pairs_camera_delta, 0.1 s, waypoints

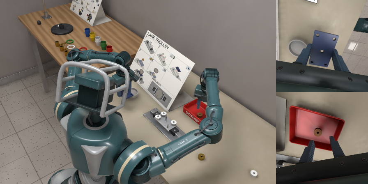R 333 80 1379, 0 76 65, 90 29 -34, 41. L -73 0 1429, 0 76 65, -81 38 -45, 54. Base. Camera 1029, 0 -76 -65

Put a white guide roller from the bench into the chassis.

R: position x=+40 y=+58 z=-69 rotation rx=+0.0 ry=+6.0 rz=+5.6 grip=+1 | L: position x=+1 y=+0 z=-1 rotation rx=+0.2 ry=-0.7 rz=-0.4 grip=-12 | base forward=+0 left=+0 turn_left=+0.0
